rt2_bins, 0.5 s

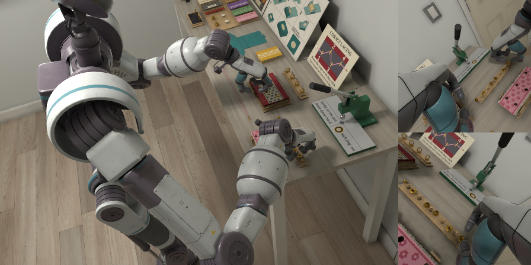R 611 -89 28, 0 -1 -100, 97 26 0, 11, tips 24 36 134, 26 80 136, 8 54 93. L 540 167 156, 1 -1 -100, -94 35 -1, 11, tips 25 -36 133, 26 -80 135, 8 -54 93. Base. Camera 189 -1028 1293, 6 69 -72, 95 -26 -17

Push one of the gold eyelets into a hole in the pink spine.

0 129 130 117 128 128 128 232 128 128 128 128 128 128 128 128 128 128 128 128 128 128 128 232 128 128 128 128 128 128 128 128 128 128 128 128
